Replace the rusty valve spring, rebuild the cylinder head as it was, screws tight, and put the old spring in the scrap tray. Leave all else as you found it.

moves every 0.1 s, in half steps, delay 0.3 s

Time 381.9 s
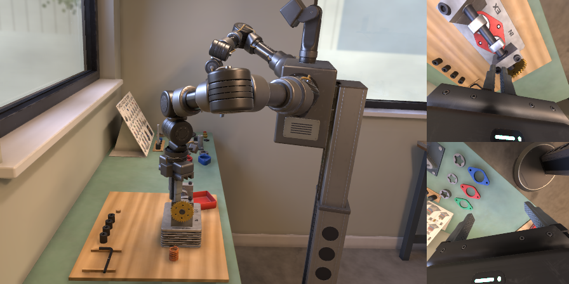C518 R501601670500600500581500441110e532512719 L475629502500600500573500431016e508537458

L502500500500366500500
L500500498500366500500e502498498
L500500500500364500500
L500498502500364500500
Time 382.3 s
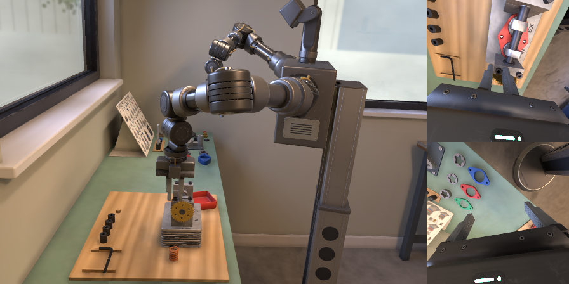C518 R501601670500600500581500441110e532512719 L475629503500600500599500513021e508538458

L502500500500366500500
L500500500500366500500e500502500
L500500500500366500500
L500500500500364500500
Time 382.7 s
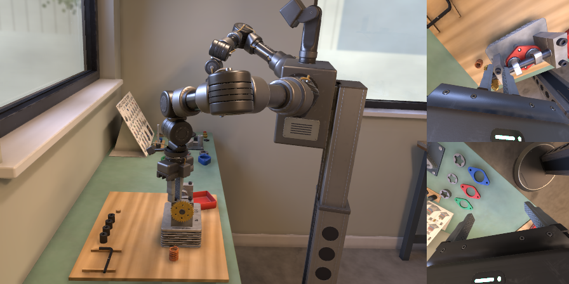C518 R501601670500600500581500441110e532512719 L475629503500600500552500586021e508538457

L500500500500366500500
L500500500500366500500e500502500
L500498500500366500500
L500498500500364500500
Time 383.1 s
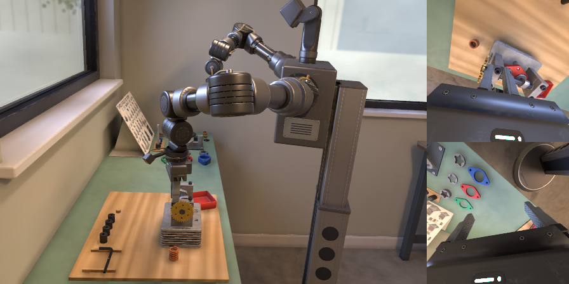C518 R501601670500600500581500441110e532512719 L475629502500600500465500594021e509539457

L500500500500364500500e498498502
L502500500500366498500
L500500500500366500500
L500500500500366500500
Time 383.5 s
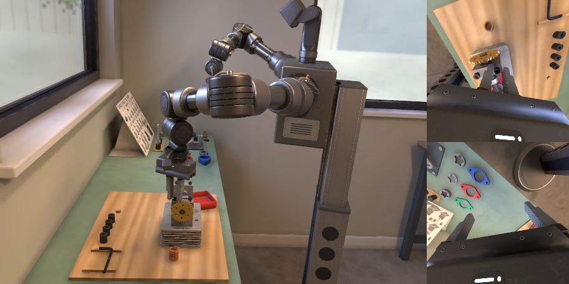C518 R501601670500600500581500441110e532512719 L475629502499600500405499532021e509540457

L500500500500364500500e502502496
L502500500502366500500
L500500500500382500479
L500500500500464500500
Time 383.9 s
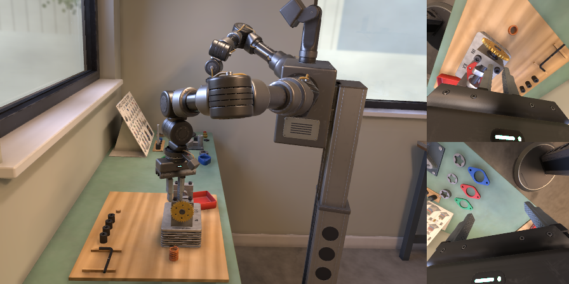C518 R501601670500600500581500441110e532512719 L475629502500600500416500446021e508540457

L500498502500558500500e500494500
L502500500500618500500
L502500498500634500500
L500500498500636500500e500496500
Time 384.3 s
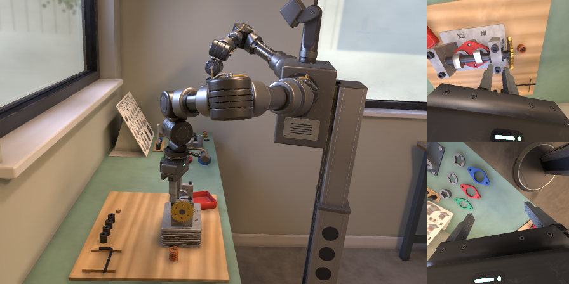C518 R501601670500600500581500441110e532512719 L475629502500600500469500405018e509541457

L500500498500636500500
L500500498498636500500
L498500496498636502500e498492504
L498500496500636502500
